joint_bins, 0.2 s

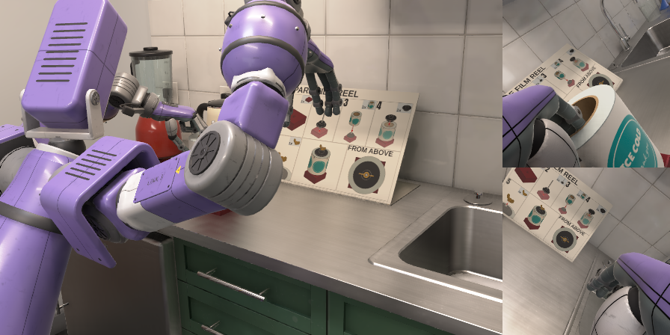R joints 58 110 26 103 113 -97 21, 352 -386 307, 0 0 -100, 100 0 0, 96, tips 15 -12 123, 21 106 124, 4 106 125, -13 107 122. L joints 132 50 -70 129 -108 65 -135, 480 36 162, 27 -19 -94, -72 61 -33, 24, tips 16 -27 124, 24 -66 126, 8 -66 126, -10 -43 55. Torso joints 324. Base. Camera -388 -886 482, 73 62 -29, 64 -77 -4

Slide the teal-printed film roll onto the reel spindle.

128 128 128 128 128 128 128 255 128 128 128 128 128 128 128 128 128 128 128 128 128 128 128 128 129 128 128 32 126 149 134 130 117 131 130 116 133 128 128 128 128 128 128 128
